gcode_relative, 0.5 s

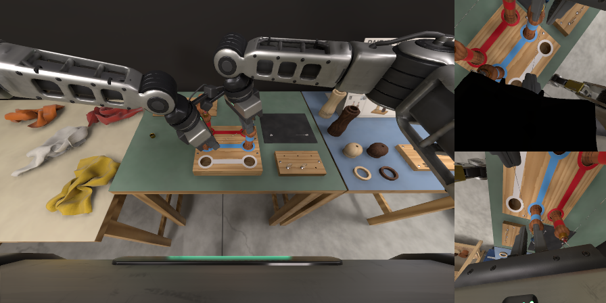R 437 -61 153, 3 -26 -97, 88 47 -10, 14. L 385 37 134, 12 -42 -90, -90 -44 9, 0. Base. Head 0 55. Camera 112 0 489, 57 0 -82, 0 -100 0

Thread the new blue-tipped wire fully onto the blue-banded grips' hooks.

T1 G91 G1 X-6.7 Y4.7 Z13.8 A7.3 B-13.2 C-2.7 S11.0
T2 G91 G1 X23.2 Y7.1 Z9.9 A16.0 B-5.4 C-8.7 S0.0
